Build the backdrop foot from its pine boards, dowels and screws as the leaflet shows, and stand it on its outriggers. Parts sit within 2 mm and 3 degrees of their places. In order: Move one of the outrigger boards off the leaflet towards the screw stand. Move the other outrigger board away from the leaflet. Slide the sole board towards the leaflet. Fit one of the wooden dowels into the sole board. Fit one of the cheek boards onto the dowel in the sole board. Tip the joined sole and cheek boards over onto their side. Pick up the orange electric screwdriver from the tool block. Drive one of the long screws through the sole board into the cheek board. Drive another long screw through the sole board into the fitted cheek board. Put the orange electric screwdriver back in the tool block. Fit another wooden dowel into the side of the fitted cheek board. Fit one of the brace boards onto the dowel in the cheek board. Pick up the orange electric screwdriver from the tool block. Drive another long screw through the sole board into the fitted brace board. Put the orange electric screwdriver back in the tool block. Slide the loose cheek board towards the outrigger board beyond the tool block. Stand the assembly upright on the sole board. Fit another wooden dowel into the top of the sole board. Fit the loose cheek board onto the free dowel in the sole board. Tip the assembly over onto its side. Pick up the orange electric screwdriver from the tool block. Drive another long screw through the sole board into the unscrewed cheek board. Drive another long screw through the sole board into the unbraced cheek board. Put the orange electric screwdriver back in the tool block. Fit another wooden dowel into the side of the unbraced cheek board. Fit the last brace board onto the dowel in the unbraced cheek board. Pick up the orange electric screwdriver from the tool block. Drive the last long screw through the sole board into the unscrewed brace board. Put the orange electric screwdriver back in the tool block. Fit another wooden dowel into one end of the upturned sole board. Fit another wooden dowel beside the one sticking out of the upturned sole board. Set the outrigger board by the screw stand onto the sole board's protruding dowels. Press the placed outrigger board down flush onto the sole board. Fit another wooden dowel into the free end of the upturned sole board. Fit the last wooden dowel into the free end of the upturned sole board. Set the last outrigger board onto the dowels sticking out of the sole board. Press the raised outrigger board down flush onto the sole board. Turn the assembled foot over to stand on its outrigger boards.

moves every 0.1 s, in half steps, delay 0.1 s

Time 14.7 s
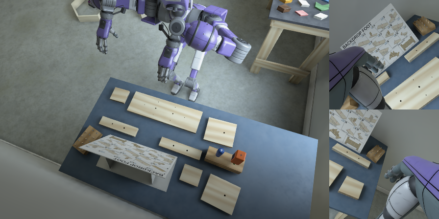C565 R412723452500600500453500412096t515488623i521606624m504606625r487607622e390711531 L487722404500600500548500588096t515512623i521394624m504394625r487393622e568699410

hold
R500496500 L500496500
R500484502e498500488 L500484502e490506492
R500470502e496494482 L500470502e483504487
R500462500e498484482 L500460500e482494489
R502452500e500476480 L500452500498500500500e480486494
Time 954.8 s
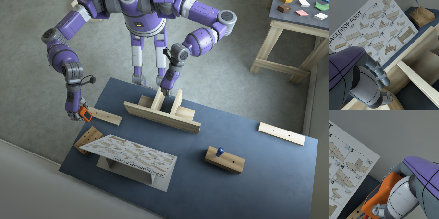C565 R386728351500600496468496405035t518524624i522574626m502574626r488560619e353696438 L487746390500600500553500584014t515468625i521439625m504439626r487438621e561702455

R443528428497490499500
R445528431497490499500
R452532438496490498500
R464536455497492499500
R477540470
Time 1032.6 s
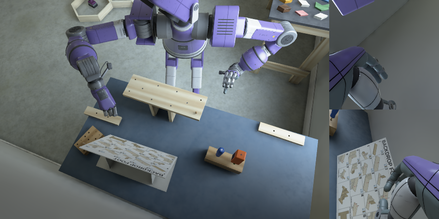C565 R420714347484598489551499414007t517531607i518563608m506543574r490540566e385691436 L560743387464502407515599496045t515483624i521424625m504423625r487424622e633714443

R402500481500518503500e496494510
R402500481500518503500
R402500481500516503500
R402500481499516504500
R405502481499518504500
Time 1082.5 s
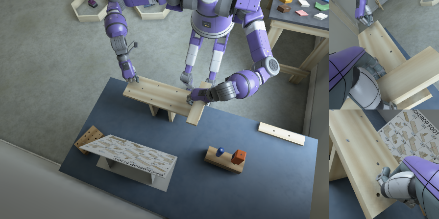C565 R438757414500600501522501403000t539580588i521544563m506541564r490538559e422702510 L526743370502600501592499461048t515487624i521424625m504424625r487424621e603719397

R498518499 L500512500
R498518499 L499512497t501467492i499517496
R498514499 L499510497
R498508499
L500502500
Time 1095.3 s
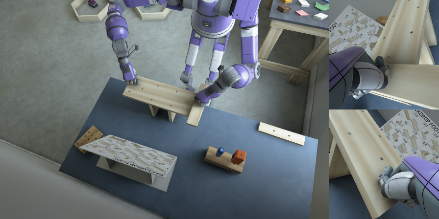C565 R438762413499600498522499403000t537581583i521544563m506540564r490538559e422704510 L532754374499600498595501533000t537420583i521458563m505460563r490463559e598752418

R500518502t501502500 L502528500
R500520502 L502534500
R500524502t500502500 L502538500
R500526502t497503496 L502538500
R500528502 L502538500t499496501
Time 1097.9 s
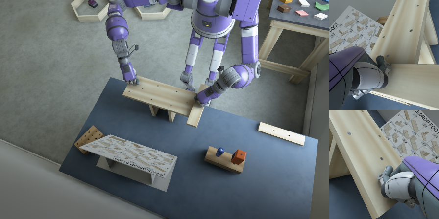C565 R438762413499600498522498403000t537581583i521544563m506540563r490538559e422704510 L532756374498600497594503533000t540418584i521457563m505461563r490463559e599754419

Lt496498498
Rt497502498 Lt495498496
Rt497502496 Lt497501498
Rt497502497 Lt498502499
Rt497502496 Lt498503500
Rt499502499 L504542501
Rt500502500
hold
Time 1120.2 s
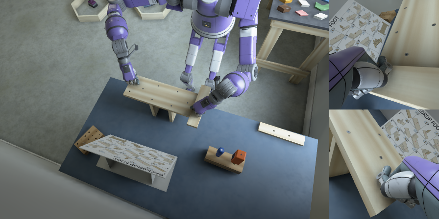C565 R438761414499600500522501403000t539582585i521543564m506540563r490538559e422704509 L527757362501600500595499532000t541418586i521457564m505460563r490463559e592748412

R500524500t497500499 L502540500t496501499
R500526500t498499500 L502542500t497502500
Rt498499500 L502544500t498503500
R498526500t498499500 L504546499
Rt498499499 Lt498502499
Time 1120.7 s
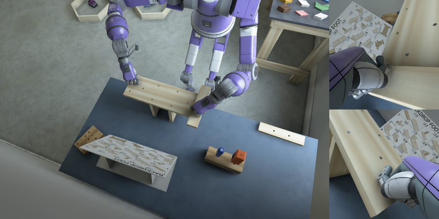C565 R438762414499600498522498403000t538581583i521543564m506540562r490538559e422704510 L526757361498600497595503532000t538419582i521458564m505461562r490463559e593749413

hold
hold
R498524502 L504538501t499496503
R498518502 L504530501t497494502
R498510502t498504500 L504518501t496493501
R498502502t497505497 L505506505t495494498
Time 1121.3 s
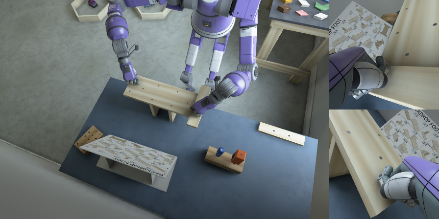C565 R438762414499600499522499403000t537581583i521543564m506540562r490538559e422704510 L527757361499600498595502532000t537417584i521456564m505461562r490463559e593748413

R498498500t498504499 L509498517t494495495
R500496500t500502500 L515492532t497498497
L521492545t501499499
L523496555t503500500
R500500500t500502499 L524500561
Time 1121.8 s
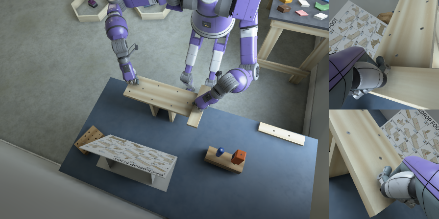C565 R438761414499600501522501403000t538581585i521544564m506540563r490538559e422704510 L530756369501600500595499533000t538417586i521456564m505460564r490463559e596750414

L523502559t501499500
L523504559
R500502500 L523504553t500499499
R500504500 L516508538
R500508500 L510514523
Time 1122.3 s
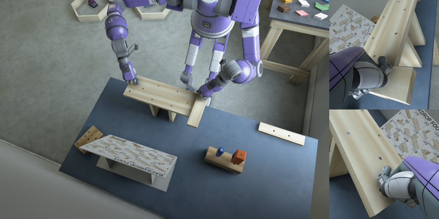C565 R438761414499600501522501403000t539581586i521544564m506540563r490538559e422704509 L537756385501600500595499533000t541418587i521457564m505460564r490463559e605756423

R500512500 L504520512
R500514500 L503524504t498498498
R500520502t497501497 L502532502t496499497
R500524502t497500498 L500538502t497501499
R500526502t498499499 L500542502t498503500
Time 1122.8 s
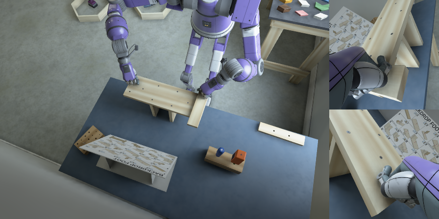C565 R438762413499600499522499403000t538582584i521543564m506540562r490538559e422704509 L537757386498600498594502533000t539418584i521457564m506460563r490463559e606757426

R500528502t498499499 L502544502t498503500
Rt498500499 Lt498503500
Rt498500498
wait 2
R499524504 L504538501
R499520504t500503501 L504532501
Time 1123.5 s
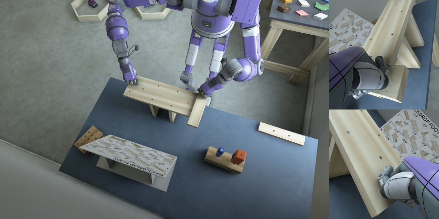C565 R438762413499600498522498403000t537580582i521543564m506540562r490538559e422704510 L537757386497600497594504533000t537420581i521458564m506461563r490463559e606758426

R499510504 L502520502t501496502
R501502504t500502501 L502504500t497494501
R500498502t500502500 L499488492t496493500
R500496502 L493470481t499497501
L487456470t502499500
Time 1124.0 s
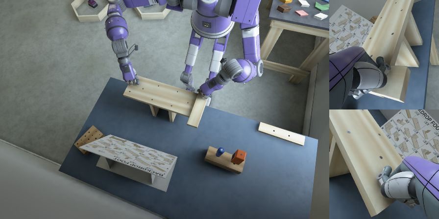C565 R438761414499600501522501403000t539581585i521543564m506540563r490538559e422704510 L537754385501600500595499533000t537418587i521456564m505460564r490463559e604755422

L484456464
L484456460
L484460464t500499498
L488470474
L493482481
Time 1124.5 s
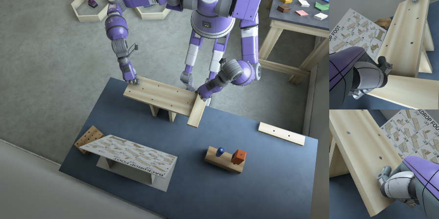C565 R438761414499600501522501403000t539581585i521543564m506540563r490538559e422704510 L533743376501600500595499532000t540418586i521457564m505460564r490463559e597748413

L497492492t500498499
L500498498
hold
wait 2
R500492500 L501494496
R500480500 L503482491
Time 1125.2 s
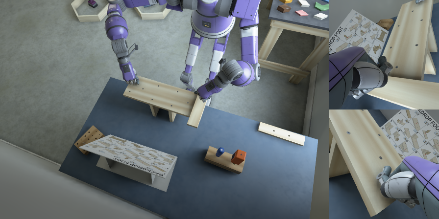C565 R438761414499600501522501403000t539581585i521543564m506540563r490538559e422704510 L532741374501600500595499532000t541418587i521457564m505460564r490463559e595745410

R500462500 L507466483
R500448500 L510454472
R500440500 L510444460
R500436500e498476500 L509444452
R500438500e499480494 L508446450
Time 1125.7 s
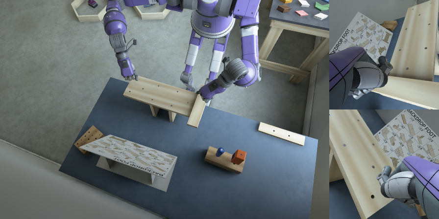C565 R438748414499600501522501403000t539581585i521543564m506540563r490538559e421699510 L535729366501600500595499532000t541418587i521457564m505460564r490463559e593734402

R500444498e499488496 L507452454
R500460500 L505464465
R500474500 L502476475
R500488500 L502488490
hold
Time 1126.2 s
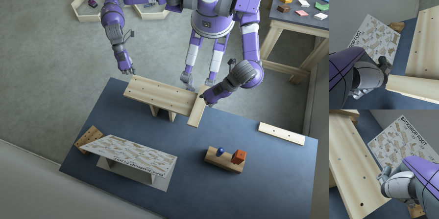C565 R438736414499600501522501403000t539581585i521543564m506540563r490538559e421697509 L536720357501600500595499532000t541418587i521457564m505460564r490463559e591725398

L500500500
hold
hold
L500502500
hold
L500502498
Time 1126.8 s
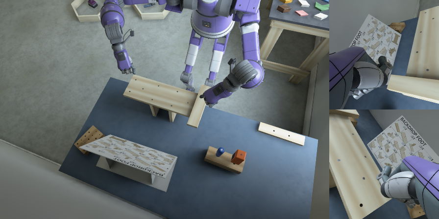C565 R438736414499600501522501403000t539581585i521543564m506540563r490538559e421697509 L536719356501600500595499532000t541418587i521457564m505460564r490463559e591725398

hold
hold
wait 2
B500497502
B500494504
B500492505
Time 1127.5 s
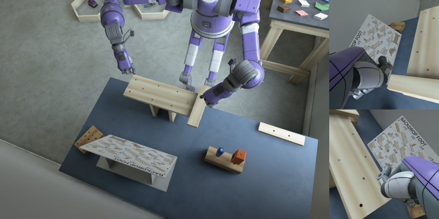C565 R438736414499600501523501403000t539581585i521543564m506540563r490538559e421697509 L536719356501600500594499533000t541418587i521457564m505460564r490463559e591725398

B501489507
B501486509
B500484510
B500482511
B501479513
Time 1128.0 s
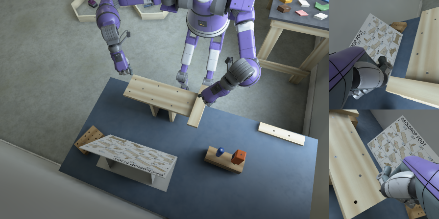C565 R434736413499600501526501403000t539581585i521543564m506540563r490538559e415697508 L534719358501600500593499536000t541418587i521457564m505460564r490463559e588725402

B501476516
B501474517
B501472517
B501470518
B501469520
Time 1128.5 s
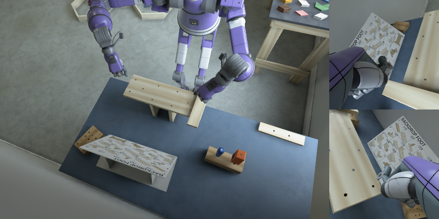C565 R426736410499600501532501405000t539581585i521543564m506540563r490538559e402697504 L530719362501600500591499542000t541418587i521457564m505460564r490463559e581725408

B501468521
B501466522
B501464523
B501463524
B501463524
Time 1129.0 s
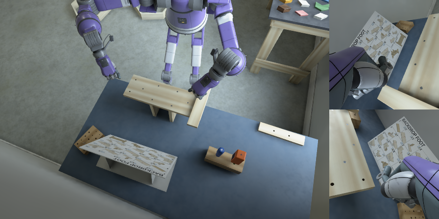C565 R416736406499600501540501409000t539581585i521543564m506540563r490538559e381697496 L523719368501600500587499550000t541418587i521457564m505460564r490463559e569725419

B501461525
B502461524
B502461524
B501461525
B501461525
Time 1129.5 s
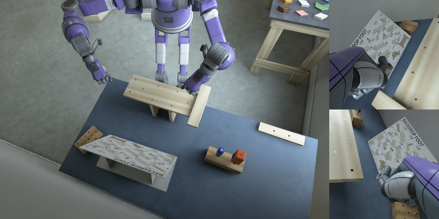C565 R406736401499600501548501412000t539581585i521543564m506540563r490538559e366697489 L516719372501600500582499557000t541418587i521457564m505460564r490463559e559725426

L500500502 B502462525
B502463524
B501463523
B501463523
B501465522
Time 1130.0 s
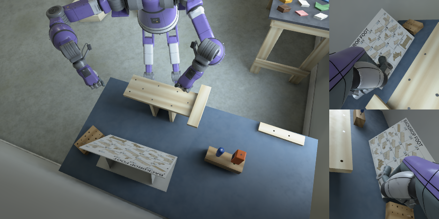C565 R396736394499600501556501417000t539581585i521543564m506540563r490538559e348697478 L509719376501600501576499565000t541418587i521457564m505460564r490463559e546725434

B501465522
B501467521
B501469520
B501471519
B501472518
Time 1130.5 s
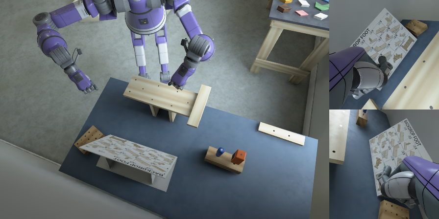C565 R388736388499600500563501423000t539581585i521543564m506540563r490538559e331697466 L501719380501600501570499571000t541418587i521457564m505460564r490463559e532725441

B501474516
B501477514
B501479513
B500482512
B500485510
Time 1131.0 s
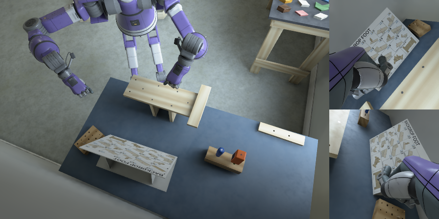C565 R383736383499600500567501426000t539581585i521543564m506540563r490538559e323697459 L496719381501600501567499574000t541418587i521457564m505460564r490463559e525725444

B500487509
B500490507
B500492505
B500495503
hold
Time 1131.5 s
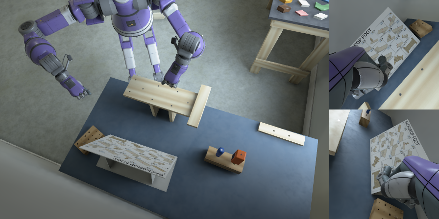C565 R381736381499600500569501428000t539581585i521543564m506540563r490538559e318697455 L494719382501600501565499576000t541418587i521457564m505460564r490463559e521725446

hold
hold
R500504500 L500504500
R500518500e501532496 L498518499e516510504
R500536500502500501500e503562493 L500536500502500501500e526524506
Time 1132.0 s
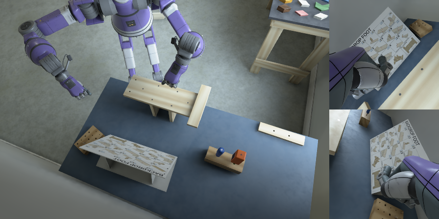C565 R381738381499600500569501428000t539581585i521543564m506540563r490538559e318700454 L494721382501600501565499576000t541418587i521457564m505460564r490463559e522726447

R500550500e503574493 L503550499e526536506
R500550500e501572496 L501552498e525538508
R500546500e501566496 L500544500e521536506
R500538500e501558496 L499536502e516532502
R500532500e501554496 L500532500e514530502
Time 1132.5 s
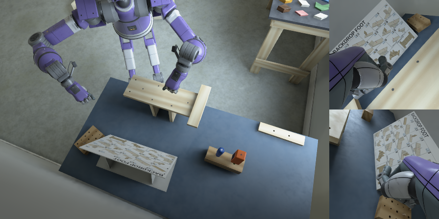C565 R381750381499600501569502428000t539581585i521543564m506540563r490538559e318716453 L494733382501600502564498576000t541418587i521457564m505460564r490463559e527734448

R500530500e503556497 L500530500e514526502
R500522500498500499500e505554493 L500522500498500499500e515520500
Re504540495 Le515506500
hold
hold
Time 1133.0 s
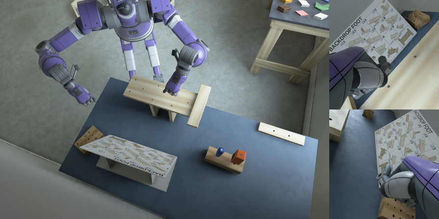C565 R381755381499600500569501428000t539581585i521543564m506540563r490538559e319730452 L494738382502600501565499576000t541418587i521457564m505460564r490463559e531740448

L500502500
hold
Ri500498501
Rt502496508i500493515m500500501
Rt504472529i500501543m500501504r500500501
Rt492436540i498532561m501500506r500501504
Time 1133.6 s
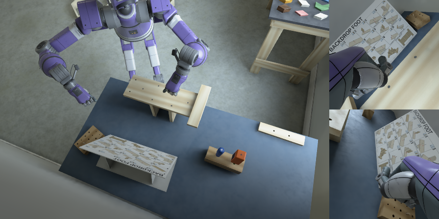C565 R381755381499600500569501428000t541577591i520539569m506540563r490538559e319730452 L494739382501600501565499576000t541418587i521457564m505460564r490463559e531740448

Rt479423529i497565546m501501508r500501505
Rt475434509i496561516r500501504
Rt483462497i496534498m500502505r500502504
Rt491483496m499503503
Rt496494498
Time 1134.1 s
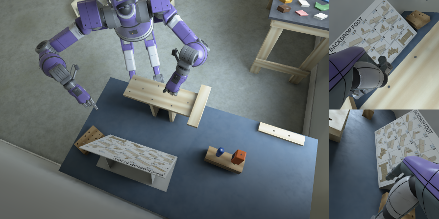C565 R381755381499600500569501428069t517489624i516604624m506542573r490540566e319730452 L494739382501600501565499576000t541418587i521457564m505460564r490463559e531740448

Rm500501501
R499502497t499504501i499497501
R495506485499504502500t500510501i500491501
R490514470498508506500t500515501i500488501
R482524449495512507500t500513498i500489497
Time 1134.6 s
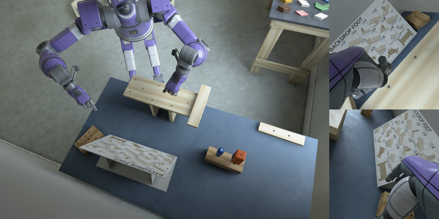C565 R379757378497600500567502426056t515498624i515594626m506543574r490540566e321731450 L494739382501600501565499576000t541418587i521457564m505460564r490463559e531740448

R474534431493516508500t500511493i500490491
R469540421492520510500t500512485i500489484
R468540418491522511500t501510485i501489485
R469540416490522513500t501510489i501490491
R469538416490520513500t501511495i501490497
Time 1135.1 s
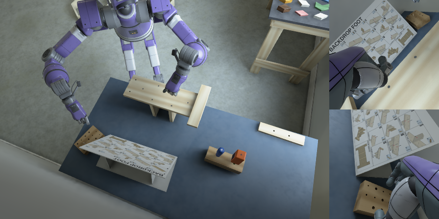C565 R371767357487599495552502415028t516516608i516576608m506543574r490540566e328737442 L494739382501600501565499576000t541418587i521457564m505460564r490463559e531740448

R469540416491520511500t501510498i501489500
R470540419491520511500t501510499i501495500
R474540431492518510500i501495500
R479544444493514508500t499495500i500498499r500500499
R487544467495508507500t500497499i501495498m500500497r500500497
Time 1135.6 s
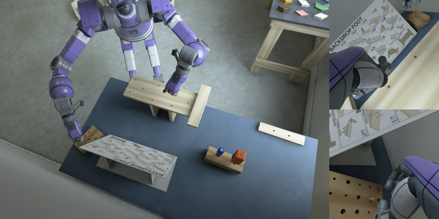C565 R363777338478597492538501407011t517529606i518566608m506543574r490540566e338740433 L494739382501600501565499576000t541418587i521457564m505460564r490463559e531740448

R495542485497504503500t500499500i500499500m499500500r500499500
R497532497m500500501r500500501
R500520500t500504501
R500508500t500501500i500499500
Rt500503499i500496499m500500498r500500498
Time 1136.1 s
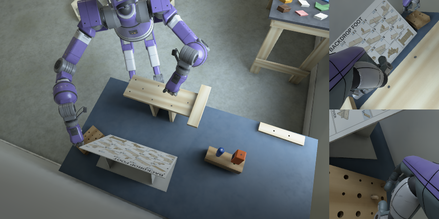C565 R362785335476597491535500406011t517528607i518564608m506543574r490540566e342744432 L494739382501600501565499576000t541418587i521457564m505460564r490463559e531740448

R500500500t500501500i500499500m499500500r501500500
Rt500503499i500498499m500500499r500500499
R500502500t500500501i499502501m500500501r500500501
R500506500i500502500
R500510500
R499518497i500501500
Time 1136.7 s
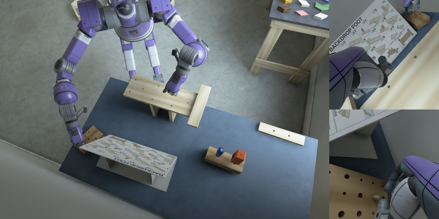C565 R362787335476597491535500406009t517530607i518564607m506543574r490540566e342744432 L494739382501600501565499576000t541418587i521457564m505460564r490463559e531740448

R499524497
R499524497
R498520499
R500516500
R500510500
